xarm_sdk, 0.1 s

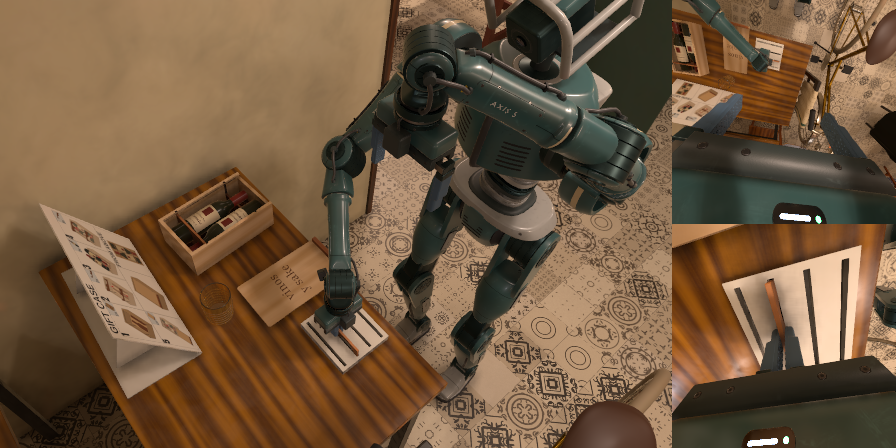R 489 -29 785, 0 1 -100, -100 -1 0, 5. L 475 78 1420, 0 0 -100, 0 100 0, 110. Base. Camera 926 430 2025, -41 -46 -79, -77 64 4
right.set_servo_cartesian([488.6, -28.8, 785.3, -179.8, 0.3, -89.6])
right.set_gripper_position(42)
left.set_servo_cartesian([474.9, 78.2, 1420.4, -180.0, 0.0, -180.0])
left.set_gripper_position(850)
base.move(0.0, 0.0, 0.0)

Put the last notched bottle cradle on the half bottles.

right.set_servo_cartesian([488.6, -28.8, 787.3, -179.8, 0.3, -89.6])
right.set_gripper_position(2)
